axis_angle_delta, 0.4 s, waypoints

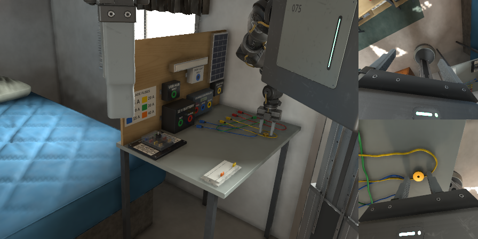R -224 -648 827, 0 0 -100, -72 70 0, 44. L 564 290 1370, 0 0 -100, 0 -100 0, 110. Base. Camera 581 582 1453, -25 -89 -38, -97 25 5

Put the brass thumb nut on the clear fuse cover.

right position: -0.1 0.0 -1.0; rotation: -0.96 0.28 0.04 0.1
left position: 0.0 0.0 0.0
base: 0.0 0.0 0.0
